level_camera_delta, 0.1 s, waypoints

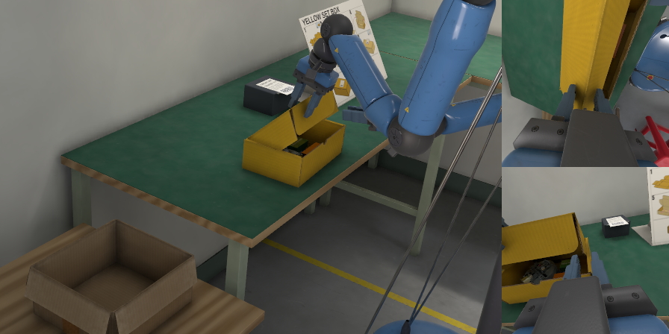R 323 746 1800, -84 16 51, 52 0 85, 24. L 179 690 1683, -26 95 16, 81 30 -50, 37. Base. Camera 870, 4 46 89, 100 -8 0

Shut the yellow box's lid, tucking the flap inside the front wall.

R563466514500501500500 L516533489515500524498 B499499500
